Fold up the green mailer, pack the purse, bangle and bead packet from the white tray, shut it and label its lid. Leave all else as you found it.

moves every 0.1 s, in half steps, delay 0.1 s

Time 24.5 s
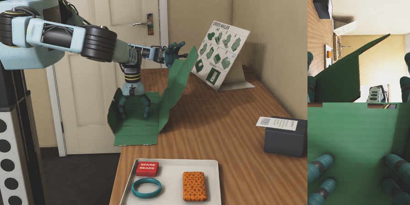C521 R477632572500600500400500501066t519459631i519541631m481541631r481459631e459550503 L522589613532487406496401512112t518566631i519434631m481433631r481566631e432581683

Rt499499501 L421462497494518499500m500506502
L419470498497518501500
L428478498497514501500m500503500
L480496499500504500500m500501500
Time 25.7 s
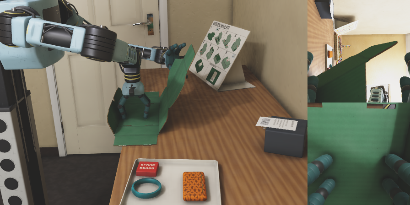C521 R477632572500600500400500501066t519459631i519541631m481541631r481459631e459550503 L526594612534492406497400508112t518566631i519434631m481435631r481566631e435581681

L550586489535480515500
L533562492525486512500
L517532497514492507500
Lm500501500
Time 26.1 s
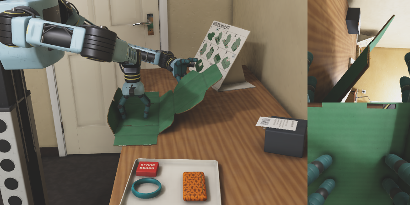C521 R477632572500600500400500501066t518459631i519541631m481541631r481459631e459550503 L535607611543510410504400491112t518566631i519434631m481433631r481566631e440580676

hold
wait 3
Rt500499500 L501500498
Rm500501500 L502502496
Rt500499500
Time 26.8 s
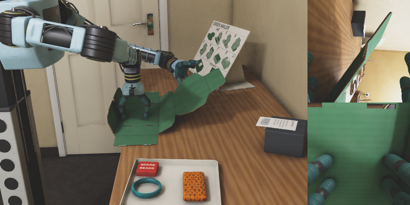C521 R477632572500600500400500501066t518459631i519541631m481541631r481459631e459550503 L536610611545514412507401487112t518566631i519434631m481434631r481566631e441580676

Rt500499500
Rt500499500
Rt500500501r500501501
Rt500500501
R499496497499500502500t500487500i500513500m500514500r500488501
R503462495499502502500t500476499i500524499m500525499r500477500 L500500500
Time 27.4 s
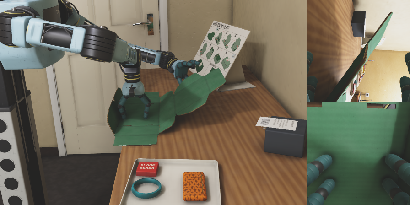C521 R477632572500600500400500500066t519459631i519541631m481541631r481459631e459550503 L537610610545514412507401487112t518566631i519434631m481434631r481566631e441580676

R508440470500504500500t500476498i500521499m500521499r500475498
R505438431t500491499i500510499m500510499r500487498
R502460396t500501500i500501500m500501500r500498499
R501482374500502500500t500504501i500498500m500498500r500503500
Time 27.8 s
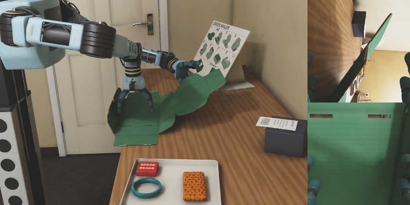C521 R478625568500600500400500502110t518435630i519562631m481562631r481437631e457546497 L537610611545514412507401487112t518566631i519434631m481434631r481566631e441580676

R502496363
R503500361e433482405
R503504361t500501500
R502510363
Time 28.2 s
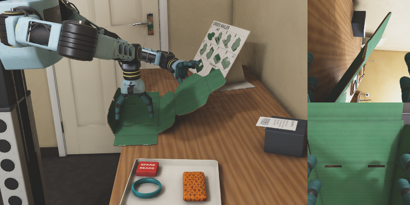C521 R478622548501600500400500503105t518439631i519560631m481560631r481440631e447543479 L537610610545514412507401487112t518566631i519434631m481434631r481566631e441580676

R502526385
R501546425
R500558462
R499558488
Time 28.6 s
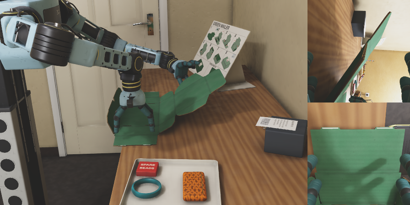C521 R479626524500600501400500503104t518440631i519560631m481560631r481440631e435543468 L537610610545515412507401487112t518566631i519434631m481434631r481566631e441580676

R499542497
R497522501
hold
hold
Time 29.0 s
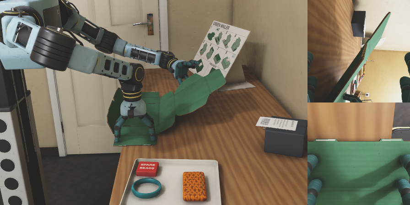C521 R479633523500600500400500503104t519440631i519560631m481560631r481440631e436545468 L537610610545514412507401487112t518566631i519434631m481434631r481566631e441580676

hold
hold
Rm500499501 L491466496487510494500
Ri500499501r500501501 L481434493477518489500
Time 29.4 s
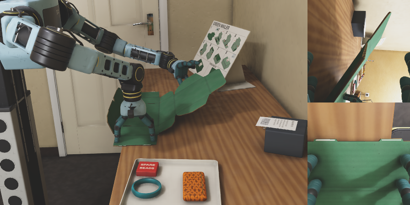C521 R479633523500600500400500503104t519440631i519560631m481560631r481440631e436545468 L537610610544514411507401488112t518566631i519434631m481434631r481566631e441580676

L466414497469522485500e496496507
L454416504469522487500m500500501
Rm500499501 L440422509469520490500
L429430508473520491500
